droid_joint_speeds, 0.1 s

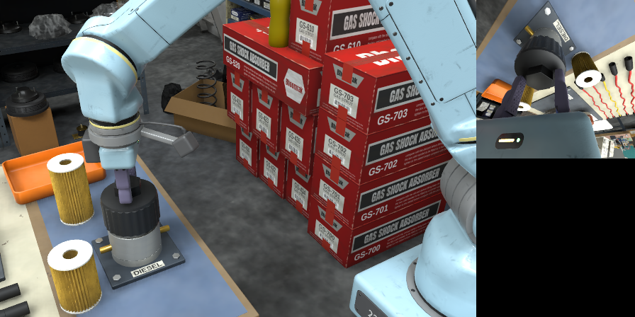R joints 30 27 -6 102 -12 59 -29, 469 -281 137, 1 0 -100, 42 91 0, 50. Torso joints 469. Base. Camera 602 270 524, -42 -74 -52, -87 50 0

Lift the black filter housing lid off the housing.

[-0.34, 0.16, -0.53, -0.23, 0.28, 0.20, 1.69, 0.31, 0.000, 0.000, 0.000, 0.00]
